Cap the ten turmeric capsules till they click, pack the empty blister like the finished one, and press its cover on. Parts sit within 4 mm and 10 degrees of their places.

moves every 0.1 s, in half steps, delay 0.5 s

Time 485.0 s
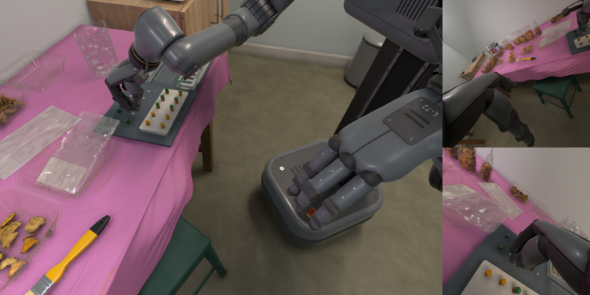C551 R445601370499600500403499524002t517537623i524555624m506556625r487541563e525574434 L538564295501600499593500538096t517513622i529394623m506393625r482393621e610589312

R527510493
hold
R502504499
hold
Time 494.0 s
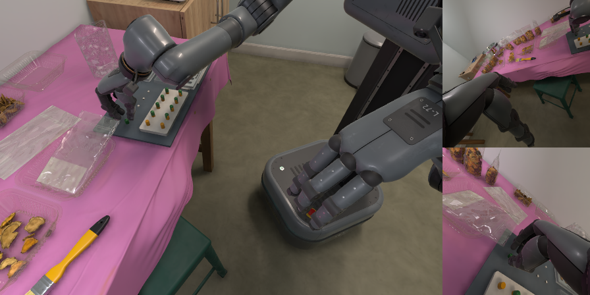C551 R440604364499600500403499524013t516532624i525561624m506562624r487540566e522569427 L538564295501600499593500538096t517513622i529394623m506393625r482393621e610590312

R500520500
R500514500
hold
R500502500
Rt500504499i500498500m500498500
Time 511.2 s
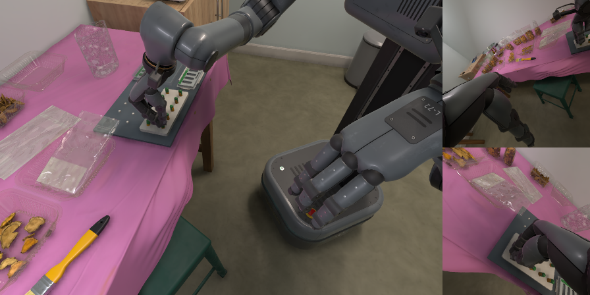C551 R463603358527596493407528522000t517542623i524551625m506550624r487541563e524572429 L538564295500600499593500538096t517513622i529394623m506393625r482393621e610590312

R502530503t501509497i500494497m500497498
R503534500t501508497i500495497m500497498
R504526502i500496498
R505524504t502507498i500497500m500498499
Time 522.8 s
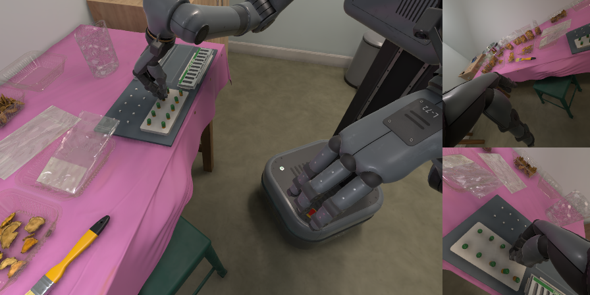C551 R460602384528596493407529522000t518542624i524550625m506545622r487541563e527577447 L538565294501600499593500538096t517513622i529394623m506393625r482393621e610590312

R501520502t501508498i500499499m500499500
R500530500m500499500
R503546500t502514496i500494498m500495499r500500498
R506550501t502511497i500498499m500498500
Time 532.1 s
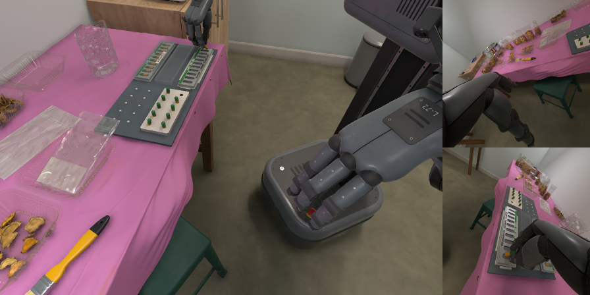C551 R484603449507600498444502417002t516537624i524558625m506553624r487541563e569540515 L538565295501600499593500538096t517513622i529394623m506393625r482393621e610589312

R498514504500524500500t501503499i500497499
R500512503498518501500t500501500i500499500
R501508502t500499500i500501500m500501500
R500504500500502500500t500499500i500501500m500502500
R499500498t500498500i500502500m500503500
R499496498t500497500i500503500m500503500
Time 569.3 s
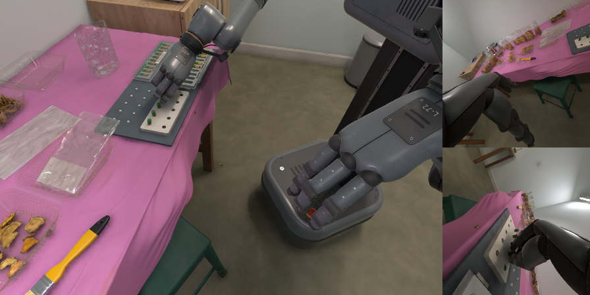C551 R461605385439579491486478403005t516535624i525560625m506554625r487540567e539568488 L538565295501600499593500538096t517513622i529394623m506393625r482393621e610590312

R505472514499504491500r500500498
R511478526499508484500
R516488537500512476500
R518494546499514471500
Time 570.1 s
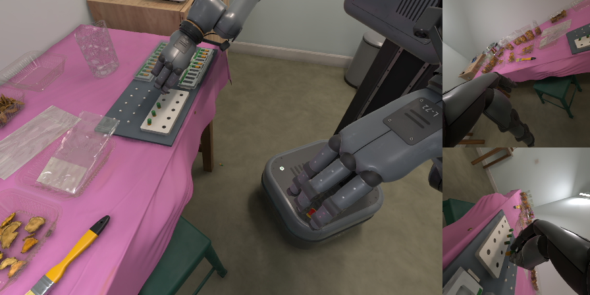C551 R463599389446584493480479404002t517538624i525560625m506553624r487540562e538560493 L538565294501600499593500538096t517513622i529394623m506393625r482393621e610590312

R519498552498514470500
R519500552499516467500
R520500549500516468500
R519504548499514471500
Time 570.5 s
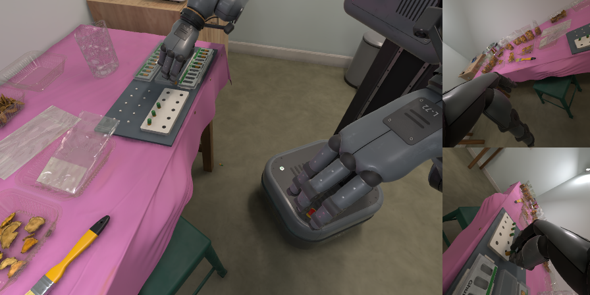C551 R468599400466594497465484408002t517538624i525559625m506553624r487540562e540551500 L538565295501600499593500538096t517513622i529394623m506393625r482393621e610590312

R517508545499512471500
R512512535500510478500
R508512521500506486500
R504510509
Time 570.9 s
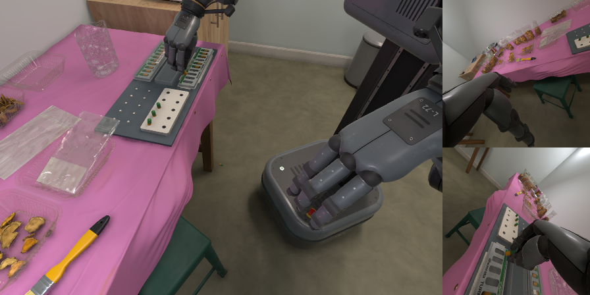C551 R473599411489599498452493413002t517538624i525559625m506553624r487540562e542540506 L538565295501600499593500538096t517513622i529394623m506393625r482393621e610590312

R500508503
R500506500
hold
hold
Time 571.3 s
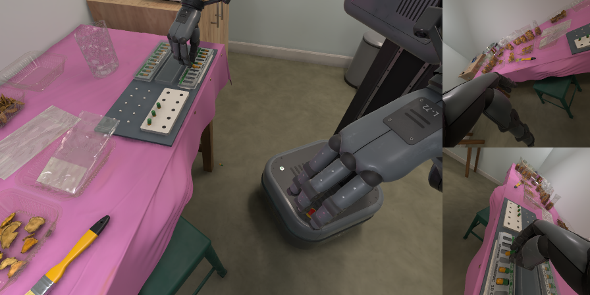C551 R477601420507600497444502417002t517538624i525559625m506553624r487540562e544535508 L538565295501600499593500538096t517513622i529394623m506393625r482393621e610590312

R501506502500512500500
R500512503500524500500t500502499
R500514503500518500500t500501500i500499500
R501510502t500499500i500501500m500501500
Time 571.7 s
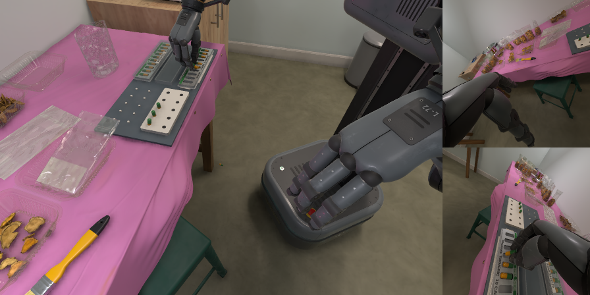C551 R477603420509600497444503417002t517538624i525559625m506553624r487540562e544535508 L538565295501600499593500538096t517513622i529394623m506393625r482393621e610590312

R500504500t500499500i500502500m500502500
Rt500498500i500502500m500503500
R502496499t500497500i500503500m500503500
R500492497t500496500m500506500r500500501
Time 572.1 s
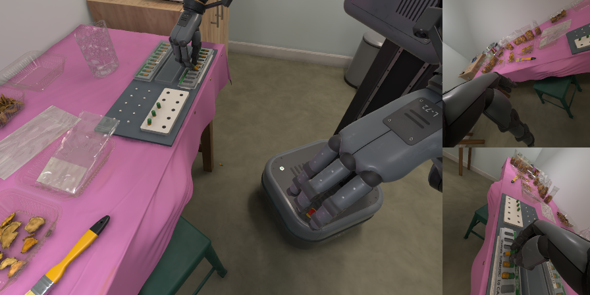C551 R477604421508600496435503424003t516537623i525559625m506553624r487540562e545537508 L538565295501600499593500538096t517513622i529394623m506393625r482393621e610590312

R497486492501498504500i500501500r500500503
R494480485501494509500i500499500m500504501
R489478466501490516500t501499500r500500503
R482478449503484525500
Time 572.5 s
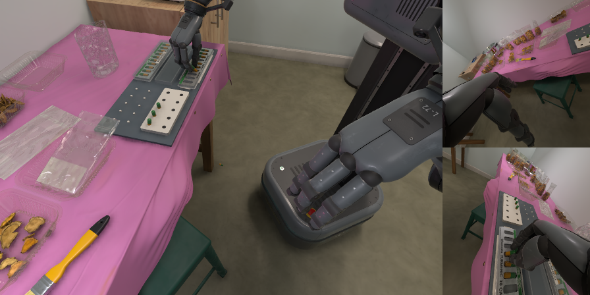C551 R477605421508600496435503424006t516536624i525562625m506555624r487540562e545537508 L538565295501600499593500538096t517513622i529394623m506393625r482393621e610590312

R478484440503482529500
R478490437502482530500r500500501
R478494437502480530500
R478498437503480532500
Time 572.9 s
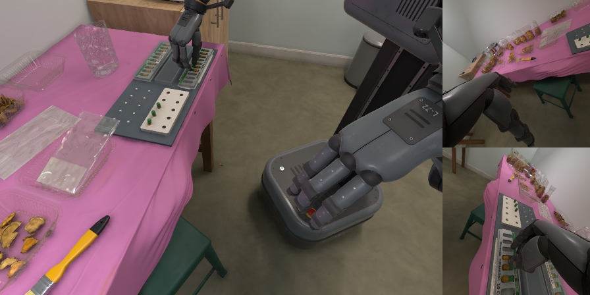C551 R476602418504600497437500422013t516532624i525563625m506561624r487540565e544538507 L538564295501600499593500538096t517513622i529394623m506393625r482393621e610590312

R478500437503480532500
R478500437503480532500
R478500437501480533500
R479502439500482532500
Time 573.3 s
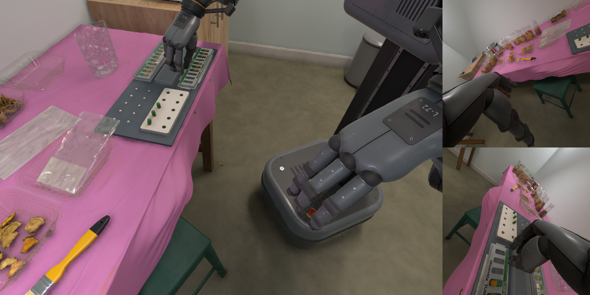C551 R471599405483598498449490414013t517532624i525562625m506561625r487540566e539548501 L538565295501600499593500538096t517513622i529394623m506393625r482393621e610590312

R480504443502482530500
R481504448502484528500
R485508461502488520500
R490508475502492513500
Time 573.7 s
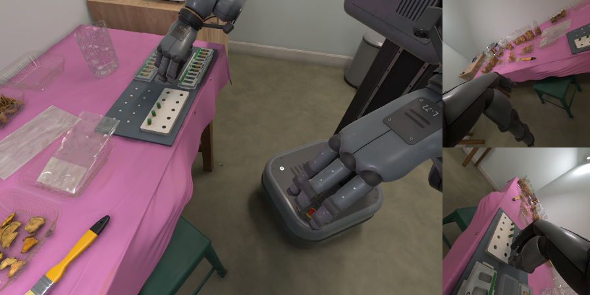C551 R465598391460592497466482408013t517532624i525562625m506561625r487540567e535558492 L538565295501600499593500538096t517513622i529394623m506393625r482393621e610590312

R495508489500496507500
R499506496
hold
R501502502
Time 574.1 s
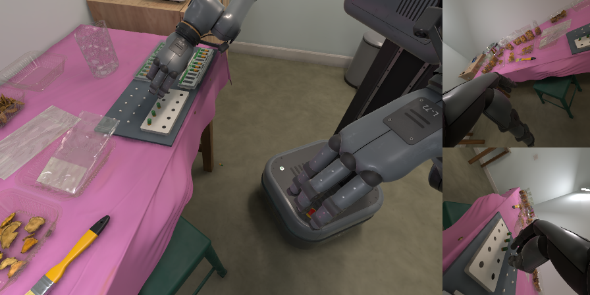C551 R460599379442581492482478404013t517532624i525562625m506561625r487540567e533565485 L538565294501600499593500538096t517513622i529394623m506393625r482393621e610590312

hold
hold
R500516500
R500530500t500503500i500496500m500497500
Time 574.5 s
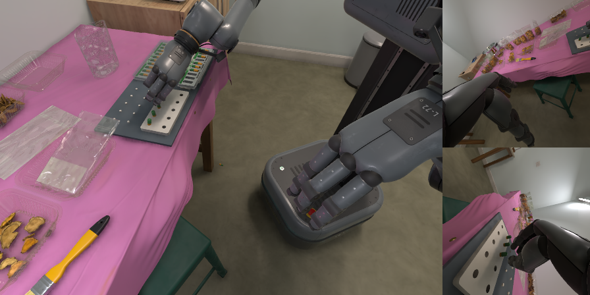C551 R459600377439578491486478403013t517532624i525562625m506561625r487540567e533566483 L538565295501600499593500538096t517513622i529394623m506393625r482393621e610590312

R500526500t500505500i499494500m500495500
R500512500i499494500m500495500
Rt500505500i499493500m500494500
Rt500499500i500498499m500494500
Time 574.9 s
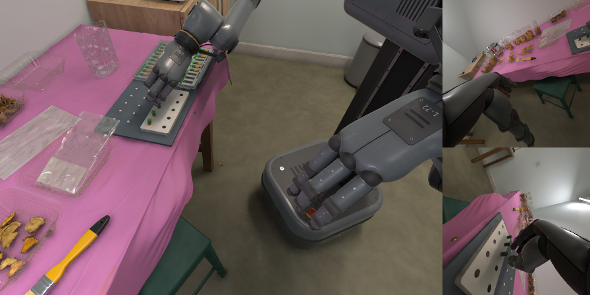C551 R459601377439578491486478404013t517532624i525562625m506561625r487540567e533567483 L538565295501600499593500538096t517513622i529394623m506393625r482393621e610590312

R500502500t501503499i500496498m500499499
Rt501505498i500496498r500500498
R500500500i500496499m500501499r500500497
R500496500
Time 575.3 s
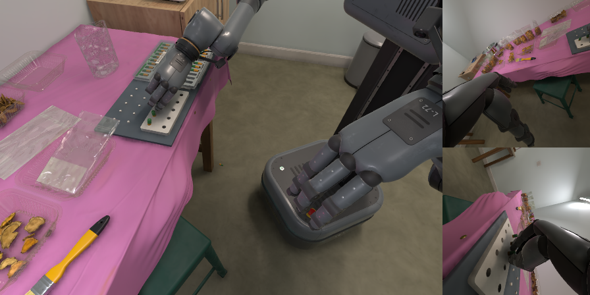C551 R459605377439579491486478404005t517535624i524558626m506557625r487540567e534568482 L538565295501600499593500538096t517513622i529394623m506393625r482393621e610590312

R500488500i500495499r500500498
R500480500499500498500
R503474508499502496500
R506472515501504492500
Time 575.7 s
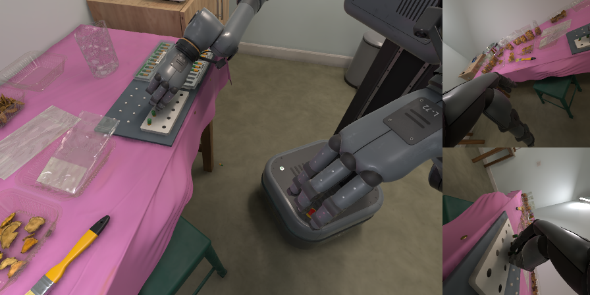C551 R459605377439579491486478404003t516536624i524557625m506554624r487540566e534569482 L538565295501600499593500538096t517513622i529394623m506393625r482393621e610590312

R511478529500508483500
R517488542498512477500
R521496551498514472500
R522498553498514470500
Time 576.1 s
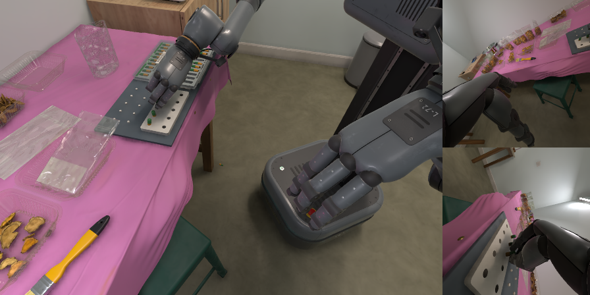C551 R459603377440579490486477404003t516536623i524557626m506554624r487540563e533566484 L538565294501600499593500538096t517513622i529394623m506393625r482393621e610590312

R521498554500514468500
R521498554500516468500
R521500554498516470500
R521500554498514470500
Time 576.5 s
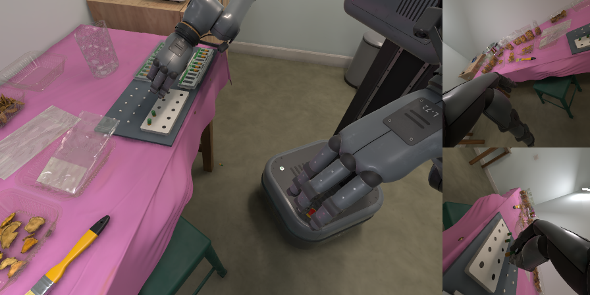C551 R463599384450587494476480405003t516536623i524557626m506554624r487540563e534560490 L538565294501600499593500538096t517513622i529394623m506393625r482393621e610590312

R521500554500514468500
R519500555501514470500
R518504553499514471500
R519508548499514474500
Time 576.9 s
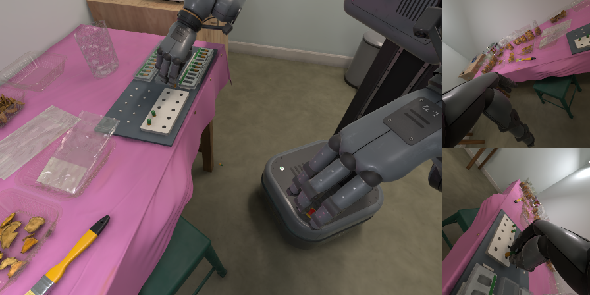C551 R468599396471596497461486409003t516536623i524557626m506554624r487540563e536550498 L538565294501600499593500538096t517513622i529394623m506393625r482393621e610590312

R514510537500510478500
R509512523500506486500
R505512511
R501510504
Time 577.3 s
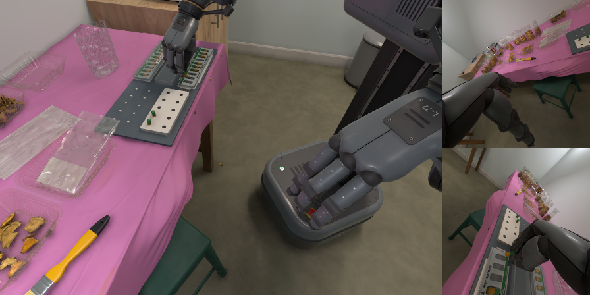C551 R473600408493600499450495414003t516536623i524557626m506554624r487540563e539540504 L538565295501600499593500538096t517513622i529394623m506393625r482393621e610590312

hold
hold
hold
R500506500500514500500
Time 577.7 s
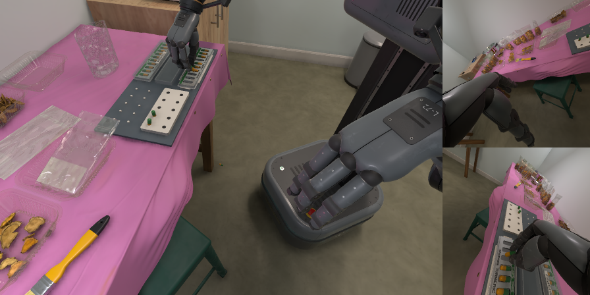C551 R477602415507600498444502417003t516536623i524557626m506554624r487540563e541536506 L538565295501600499593500538096t517513622i529394623m506393625r482393621e610590312

R498512501500526500500t501503500r500500499
R500514500500520500500t500501500i500499500
R502510499t500499500i500501500m500501500r500500501
Ri500502500m500502500r500500501
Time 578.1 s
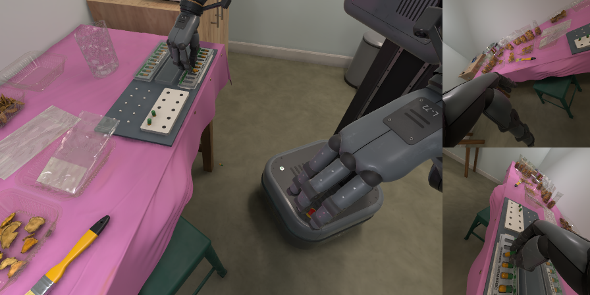C551 R476603416507600498444502417003t516536623i524557626m506554624r487540563e541536506 L538565295501600499593500538096t517513622i529394623m506393625r482393621e610590312

R499498498t500498500i500502500m500503500
R499494498t500497500i500503500m500503500
R499492498t500496500i500503500m500504500
R497486492501498504500t501498499i500504499m500504500r500500501
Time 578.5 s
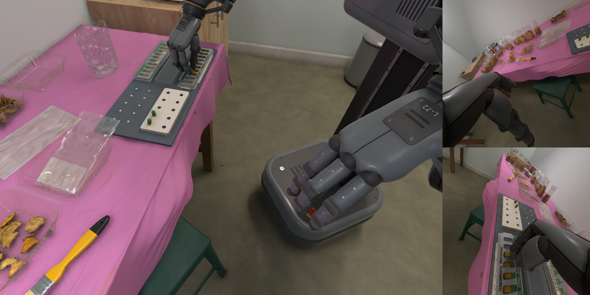C551 R476605415507600497434502425004t516535624i524557626m506554624r487540562e542540506 L538564295501600499593500538096t517513622i529394623m506393625r482393621e610590312

R495480482501494509500t501500500i500502499m500504501r500500502
R489478464501488516500r500500503
R482480447502484523500
R478484437502482528500i500499500
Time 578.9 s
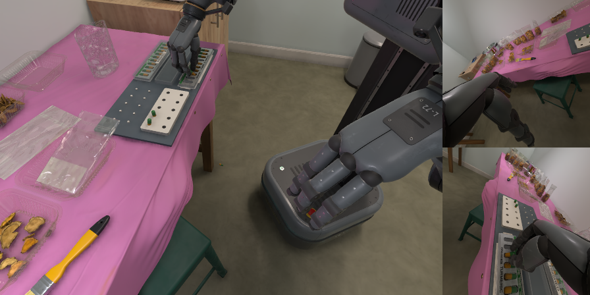C551 R476605415506600497434502425009t516533624i525560626m506557624r487540563e542539506 L538565295501600499593500538096t517513622i529394623m506393625r482393621e610590312

R476490434503480529500
R476494434503480532500
R476498434503480532500
R479500434502480530500
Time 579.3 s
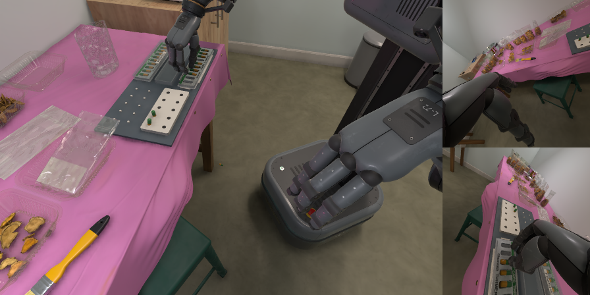C551 R474601410498600498439497421014t517532624i525562625m506561624r487540566e539543503 L538564295501600499593500538096t517513622i529394623m506393625r482393621e610590312

R479500434502480530500
R476500434503480532500
R477502436503480532500
R479504439502482528500
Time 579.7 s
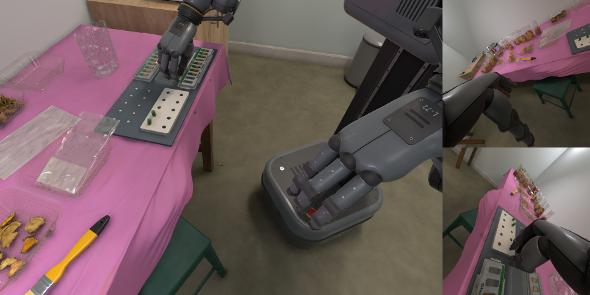C551 R468599395475597499453487413013t517532624i525562625m506561625r487540567e534553495 L538565295501600499593500538096t517513622i529394623m506393625r482393621e610590312

R481506445501484526500
R484506460500488522500
R490508475502492513500
R495508486
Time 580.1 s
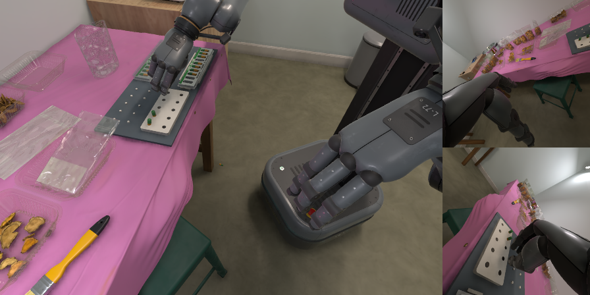C551 R462598381454589496471480406013t517532624i525561625m506561625r487540567e529561485 L538564295501600499593500538096t517513622i529394623m506393625r482393621e610590312

R499506496498498501500
R500504500
hold
hold
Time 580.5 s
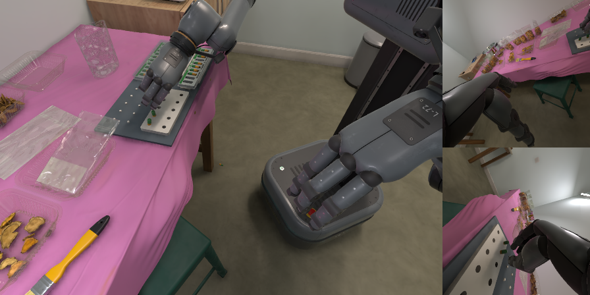C551 R458599370440580491484478404013t517532624i525561625m506561625r487540567e528565478 L538565294501600499593500538096t517513622i529394623m506393625r482393621e610590312

hold
R501516502
R501530502t500503500i500496500m500497500
R500526500t500505500i499494500m500495500
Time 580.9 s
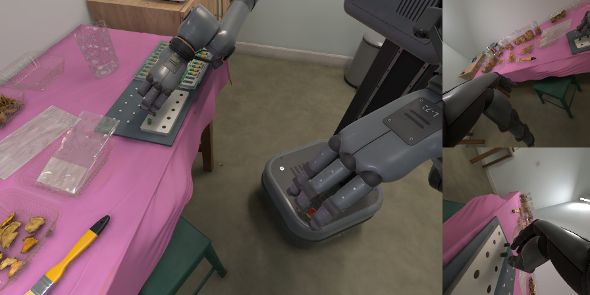C551 R457601369439579490486478404013t517532624i525561625m506561625r487540567e528566477 L538565295501600499593500538096t517513622i529394623m506393625r482393621e610590312

R500512500t500505500i499494500m500495500
Rt500505500i499493500m500495500
Rt501500500i500499499m500495500
Rt501503499i500496498m500499499
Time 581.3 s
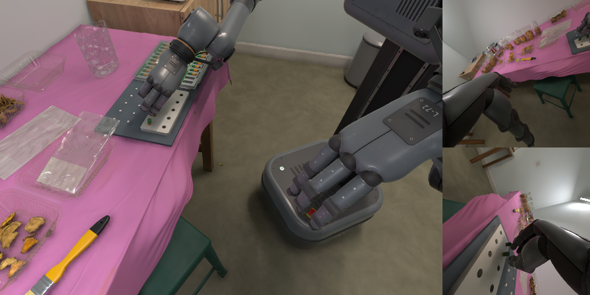C551 R457604369439579490486477404012t517532624i525561625m506561625r487540567e529567477 L538565295501600499593500538096t517513622i529394623m506393625r482393621e610590312

Rt501505498i500495498m500500499r500500499
Rr500500497
R500496500
R500488500r500500497
